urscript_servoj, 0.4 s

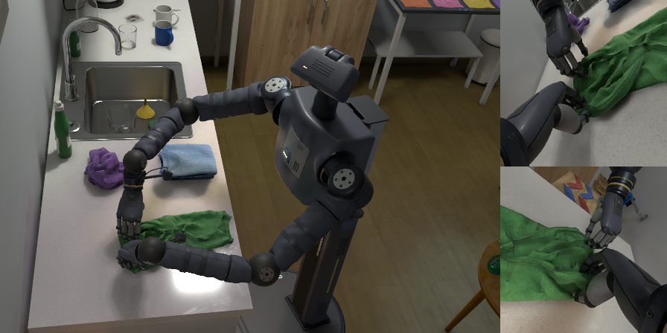R joints 62 33 -68 81 81 -59 -27, 592 -85 24, 0 0 -100, 40 92 0, 43, tips 15 18 124, 21 76 125, 4 76 125, -13 77 122, -28 79 110. L joints 52 11 -36 62 64 -80 -53, 623 50 13, 0 -1 -100, -19 98 -1, 2, tips 17 -45 119, 21 -60 123, 4 -64 123, -12 -64 122, -28 -66 109. Torso joints 754. Base. Camera 917 1126 1434, -37 -65 -66, -91 41 11
servoj([1.0783, 0.5679, -1.1809, 1.4204, 1.4224, -1.0218, -0.4663]) # right
rq_move(140) # right
set_thumb([0.015, 0.018, 0.124]) # right
set_index([0.021, 0.076, 0.125]) # right
set_middle([0.004, 0.076, 0.125]) # right
set_ring([-0.013, 0.077, 0.122]) # right
set_little([-0.028, 0.079, 0.110]) # right
servoj([0.9039, 0.1928, -0.6229, 1.0851, 1.1249, -1.3941, -0.9266]) # left
rq_move(249) # left
set_thumb([0.017, -0.045, 0.119]) # left
set_index([0.021, -0.060, 0.123]) # left
set_middle([0.004, -0.064, 0.123]) # left
set_ring([-0.012, -0.064, 0.122]) # left
set_little([-0.028, -0.066, 0.109]) # left
set_torso([0.754])
set_base([0.000, 0.000, 0.0000])

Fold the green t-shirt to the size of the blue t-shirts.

servoj([1.0786, 0.5663, -1.1807, 1.4162, 1.4239, -1.0222, -0.4691]) # right
rq_move(139) # right
servoj([0.9044, 0.1866, -0.6264, 1.0732, 1.1207, -1.3886, -0.9310]) # left
rq_move(255) # left
set_thumb([0.017, -0.051, 0.117]) # left
set_index([0.020, -0.053, 0.122]) # left
set_middle([0.004, -0.060, 0.123]) # left
set_ring([-0.012, -0.059, 0.122]) # left
set_little([-0.028, -0.062, 0.109]) # left
set_base([0.000, 0.000, 0.0003])
